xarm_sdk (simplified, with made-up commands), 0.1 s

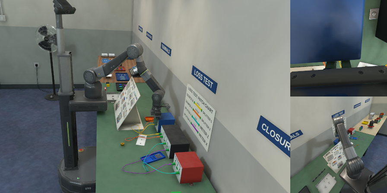R 519 -357 60, 0 0 -100, -1 -100 0, 10. Base. Camera 99 -1841 923, 20 90 -39, 98 -19 6
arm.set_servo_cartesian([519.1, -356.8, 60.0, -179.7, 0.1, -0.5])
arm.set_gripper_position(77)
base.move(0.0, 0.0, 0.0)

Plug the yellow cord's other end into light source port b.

arm.set_servo_cartesian([517.7, -357.0, 60.0, -179.7, 0.3, -0.6])
arm.set_gripper_position(178)
base.move(-0.2, 0.0, 0.0)
